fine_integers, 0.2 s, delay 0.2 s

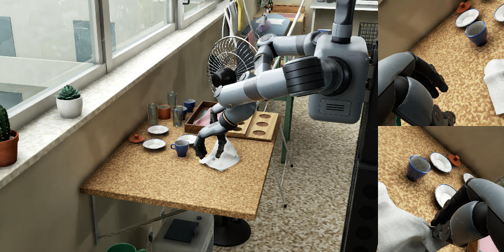R 458 1 83, -1 2 -100, 100 7 -1, 0, tips 16 41 124, 24 52 125, 6 52 125, -13 48 121. L 433 244 99, 1 -3 -100, -100 3 -1, 32, tips 17 -22 124, 26 -70 125, 6 -71 125, -15 -71 121. Base. Camera 91 1618 794, 27 -88 -39, -96 -29 0
45763,90,8260,-21291,-22819,-96,0,1554,4094,12384,2390,5204,12542,560,5200,12464,-1261,4760,12098,43266,24420,9857,21757,-22457,466,3194,1693,-2232,12365,2565,-7039,12485,560,-7115,12463,-1469,-7062,12123,0,0,0

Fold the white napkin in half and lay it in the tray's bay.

47055,-2999,6272,-21320,-22806,-117,0,2190,7528,10609,2196,3130,11559,560,4110,11881,-1266,4825,12095,42635,21833,9543,21765,-22455,457,3238,1698,-2232,12374,2574,-7032,12487,560,-7109,12462,-1507,-7076,12127,-2,-1,2
